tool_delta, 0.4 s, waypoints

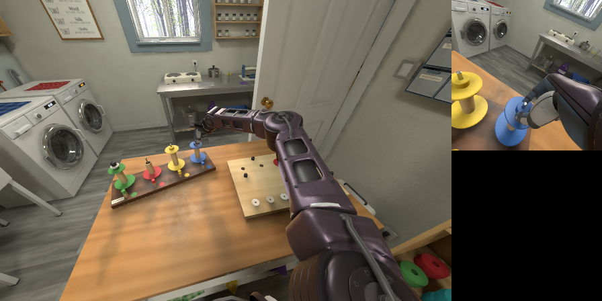R -140 419 572, -32 94 -12, -35 0 94, 8, tips 13 24 105, 13 53 106, 5 37 56, -9 35 50, -18 34 45. Base. Head -32 39. Camera 551, 0 64 77, 100 0 0

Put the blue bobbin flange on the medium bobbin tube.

R500500500500500500497t500501500i500500500m500500500r500500500l500500500 B500500500 E500500
